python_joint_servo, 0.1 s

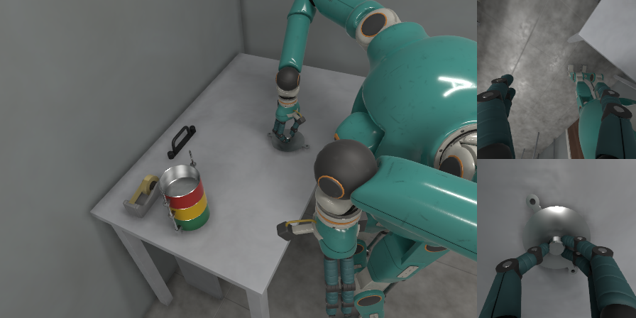R joints 64 88 -89 137 62 -60 39, 265 -311 30, 0 0 -100, 85 53 0, 16, tips 0 -19 145, 12 15 147, -12 14 146. L joints 24 121 5 128 -54 85 -48, 286 334 340, 0 0 -100, 0 -100 0, 126, tips 0 75 145, 12 -74 147, -12 -74 147. Torso joints 473. Base. Camera 393 614 903, 4 -69 -72, -99 4 -10
right.servo_j([1.110, 1.541, -1.558, 2.385, 1.084, -1.046, 0.681])
right.gripper.move(0.016)
right.move_thumb(0.000, -0.019, 0.145)
right.move_index(0.012, 0.015, 0.147)
right.move_middle(-0.012, 0.014, 0.146)
left.servo_j([0.427, 2.114, 0.093, 2.242, -0.948, 1.488, -0.837])
left.gripper.move(0.126)
left.move_thumb(0.000, 0.075, 0.145)
left.move_index(0.012, -0.074, 0.147)
left.move_middle(-0.012, -0.074, 0.147)
torso.move(0.473)
base.move(0.000, 0.000, 0.000)

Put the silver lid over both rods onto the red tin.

right.servo_j([1.125, 1.550, -1.548, 2.400, 1.106, -1.060, 0.680])
right.gripper.move(0.001)
right.move_thumb(0.000, -0.004, 0.139)
right.move_index(0.012, 0.002, 0.141)
right.move_middle(-0.012, 0.004, 0.142)
left.servo_j([0.428, 2.113, 0.092, 2.242, -0.949, 1.489, -0.837])
